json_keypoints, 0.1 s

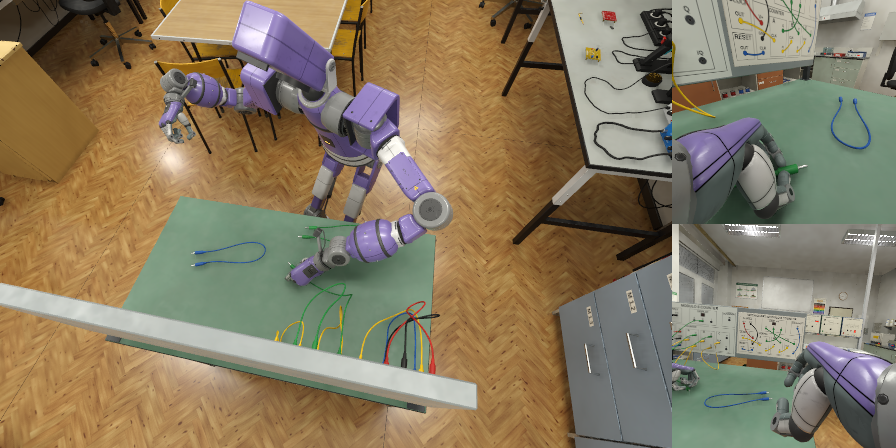R 377 -345 232, 22 62 -75, 88 20 42, 9, tips 18 30 106, 18 65 108, 6 43 74, -10 40 66. L 471 170 6, -5 -55 -83, -100 10 0, 1, tips 17 -34 106, 19 -56 108, 6 -44 67, -10 -41 59. Base. Camera 680 553 1018, -37 -32 -87, -59 80 -4
{"right": {"points": [351.5, -419.9, 321.6, 364.5, -347.9, 225.4, 390.4, -342.0, 237.8], "thumb": [17.6, 29.7, 106.2], "index": [17.7, 64.6, 107.6], "middle": [6.3, 43.3, 73.8], "ring": [-10.1, 40.5, 65.7]}, "left": {"points": [477.2, 236.2, 105.3, 460.7, 170.7, 5.5, 481.1, 168.7, 5.6], "thumb": [17.2, -34.2, 106.4], "index": [18.5, -55.8, 108.3], "middle": [6.2, -43.6, 67.0], "ring": [-10.4, -40.9, 59.1]}, "base": [0.0, 0.0, 0.000]}

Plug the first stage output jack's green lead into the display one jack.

{"right": {"points": [351.6, -419.7, 321.4, 364.8, -347.7, 225.2, 390.4, -341.8, 237.5], "thumb": [17.6, 29.9, 106.2], "index": [17.8, 64.7, 107.6], "middle": [6.3, 43.4, 74.0], "ring": [-10.2, 40.5, 65.8]}, "left": {"points": [477.2, 236.1, 105.3, 460.9, 170.6, 5.6, 480.8, 168.6, 5.6], "thumb": [18.3, -41.3, 103.1], "index": [19.6, -49.0, 104.7], "middle": [6.2, -43.6, 64.0], "ring": [-10.4, -41.9, 56.1]}, "base": [-0.1, 0.2, 0.000]}
